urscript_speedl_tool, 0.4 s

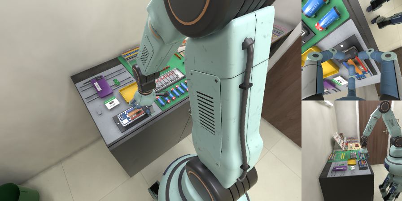R -28 602 375, -5 100 5, -46 2 -89, 35, tips 0 -26 132, 22 13 133, -22 13 132. Camera 643, 0 82 57, 100 0 0

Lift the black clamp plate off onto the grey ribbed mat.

speedl(in_tool([0.007, 0.000, -0.001, 0.00, 0.01, -0.04]), a=5)
rq_move(192)
set_thumb([0.000, 0.000, 0.000])
set_index([0.000, 0.000, 0.000])
set_middle([0.000, 0.000, 0.000])
